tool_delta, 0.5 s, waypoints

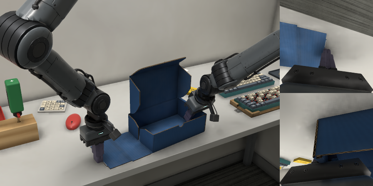R 199 694 1124, -24 88 41, -83 3 -55, 14. L -124 706 890, 0 100 0, -83 0 -56, 0. Base. Camera 1518, 1 47 88, 100 -1 0

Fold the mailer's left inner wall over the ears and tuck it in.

R504497505500497499496 L500494488500500500505 B500500500
